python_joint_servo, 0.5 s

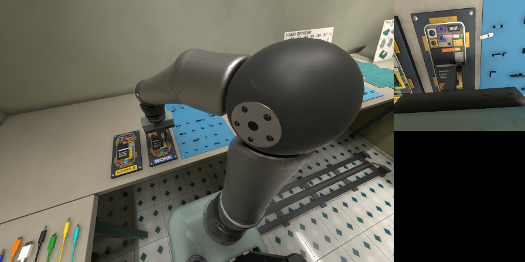R joints -26 0 -2 120 0 60 23, 378 146 34, 0 0 -100, 1 -100 0, 11. Torso joints 330. Camera 5 124 485, 61 -22 -76, -33 -94 0
arm.servo_j([-0.449, 0.004, -0.042, 2.098, 0.002, 1.041, 0.400])
arm.gripper.move(0.011)
torso.move(0.330)

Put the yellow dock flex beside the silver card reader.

arm.servo_j([-0.447, 0.007, -0.043, 2.106, 0.003, 1.030, 0.397])
arm.gripper.move(0.008)
